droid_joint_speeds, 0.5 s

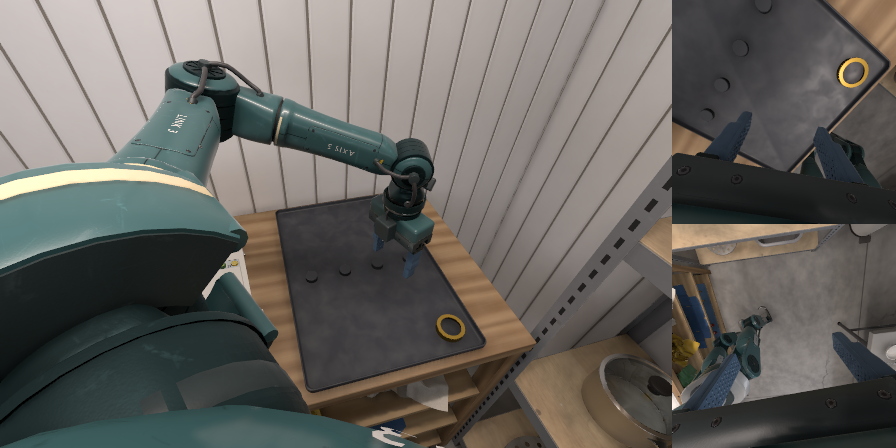R joints 76 140 -42 135 -54 108 -155, 113 -427 437, 0 0 -100, -34 -94 0, 110. L joints 92 61 -110 104 -93 72 39, 437 313 171, -1 0 -100, -8 -100 0, 74. Torso joints 498. Base. Head 50 42. Camera 83 64 633, 48 57 -67, 77 -64 0

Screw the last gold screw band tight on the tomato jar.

[0.00, 0.00, 0.00, 0.00, 0.00, 0.00, 0.00, 0.00, -0.27, -0.71, 0.07, -0.49, -0.05, -0.12, 0.91, 0.32, 0.000, 0.000, 0.000, 0.000, 0.00, 0.00]
